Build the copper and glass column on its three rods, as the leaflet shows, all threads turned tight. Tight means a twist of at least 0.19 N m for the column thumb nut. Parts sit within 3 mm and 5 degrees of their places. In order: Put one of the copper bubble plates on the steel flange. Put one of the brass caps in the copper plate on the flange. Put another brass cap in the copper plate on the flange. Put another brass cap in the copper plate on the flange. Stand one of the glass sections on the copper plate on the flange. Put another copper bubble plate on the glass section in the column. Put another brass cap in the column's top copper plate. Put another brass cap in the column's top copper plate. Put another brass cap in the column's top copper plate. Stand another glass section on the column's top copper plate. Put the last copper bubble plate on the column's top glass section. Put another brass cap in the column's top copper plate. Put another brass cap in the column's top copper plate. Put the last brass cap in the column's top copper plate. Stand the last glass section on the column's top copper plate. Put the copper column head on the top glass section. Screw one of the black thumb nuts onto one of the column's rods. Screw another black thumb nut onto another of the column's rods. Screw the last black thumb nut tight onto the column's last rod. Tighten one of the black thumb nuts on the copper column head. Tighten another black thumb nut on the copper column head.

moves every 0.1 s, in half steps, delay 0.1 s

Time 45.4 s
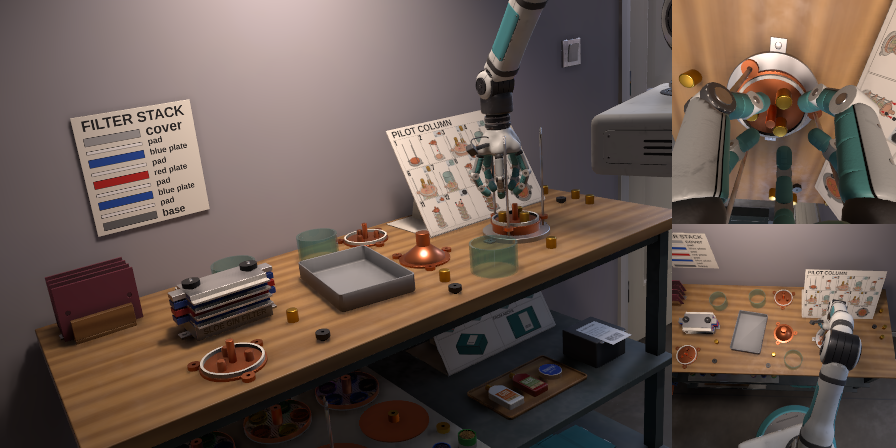C516 R587594626502600502528498596058t500463646i535489647m522530646r478530646l465489647e608460554

R501368498t500489500i512496500m507510500r493510500l489496500
R498372496t500489500i511496500m507510500r493510500l489496500
R475384486t500489500i511496500m507510500r493510500l488496500
R446402477t500488500i511496500m507509500r493509500l488496500
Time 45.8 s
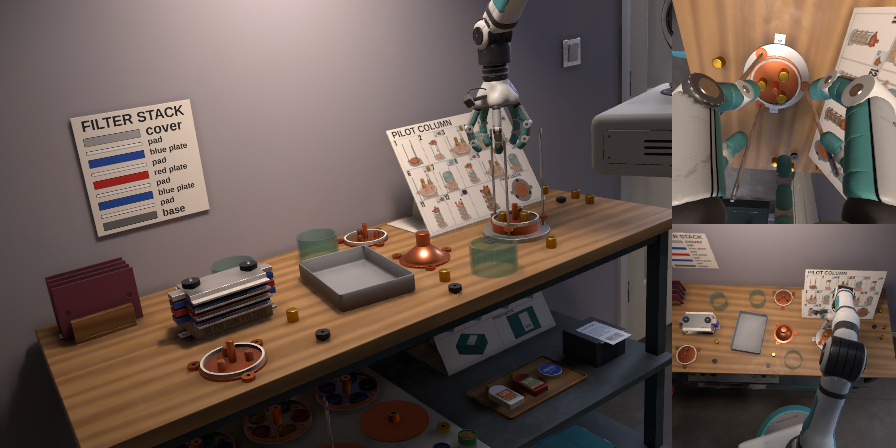C516 R586566625502600502528498596086t500449647i549484647m530541647r470542646l452484646e611446544

R414440463t500490500i510497500m506508500r494508500l490497500
R390478453i506498500
R381496449
R382498450500500500500
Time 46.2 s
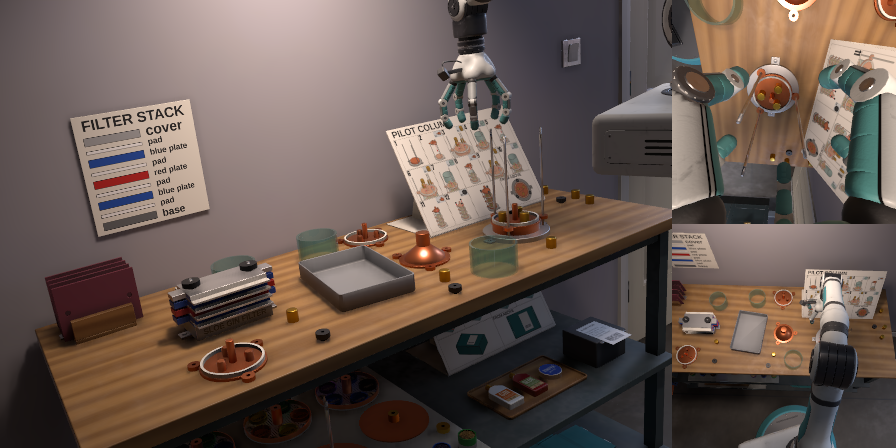C516 R569552618502600502528498596111t500436647i561480647m537551647r462552647l440480647e605441536

R389498450l499500500
R399500454
R424498467
R450498477
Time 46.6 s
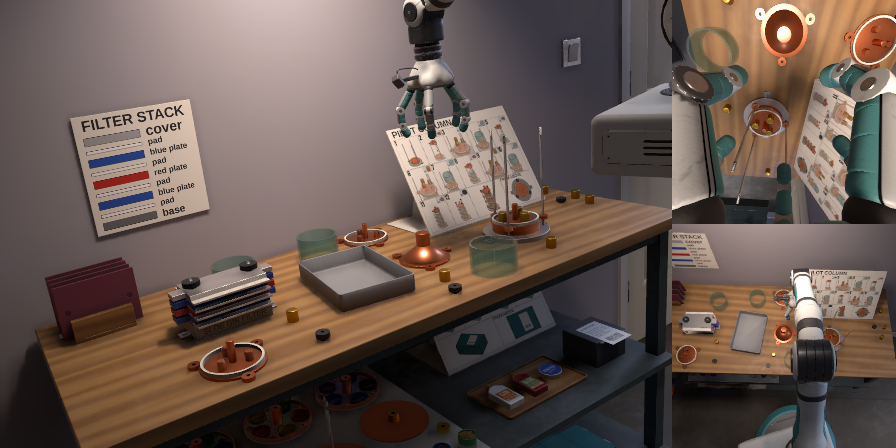C516 R545552608503600502528497596113t500435647i561480647m538552647r462553647l439480647e595442533

R477498488
hold
hold
hold
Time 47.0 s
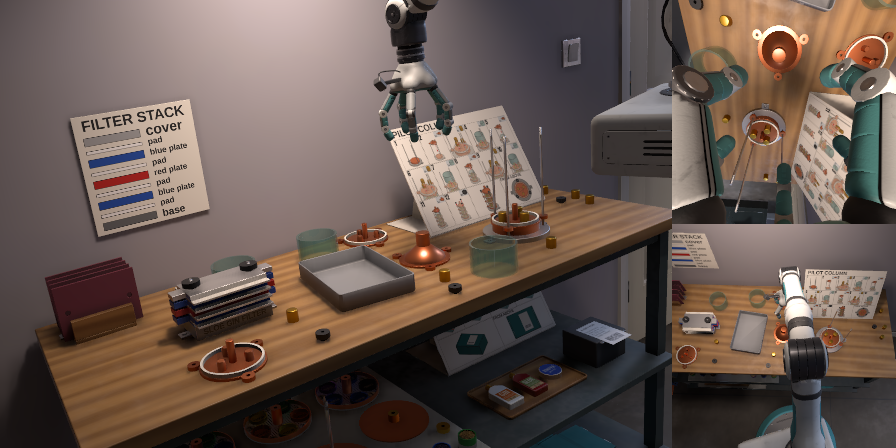C516 R537552605502600502528498596113t500435647i561480647m538552647r462553647l439480647e592444532

hold
hold
R503498502
hold
hold
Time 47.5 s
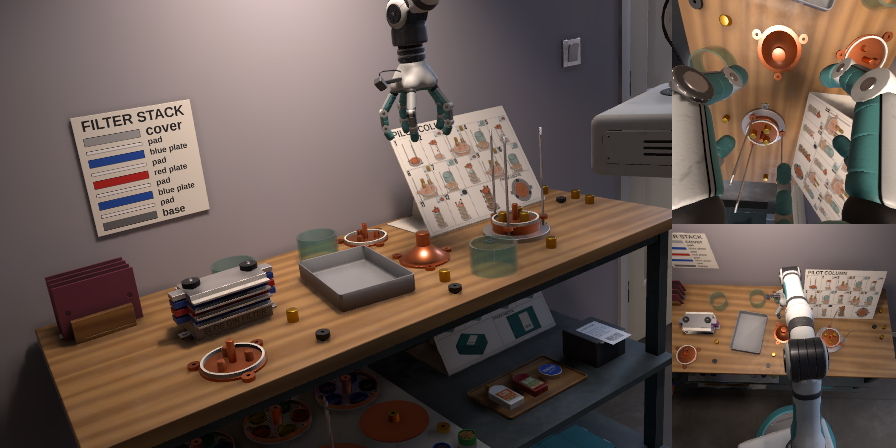C516 R538552605502600502528498596113t500435647i561480647m538552647r462553647l439480647e592444532

hold
B502503498
B507510491
B515520481
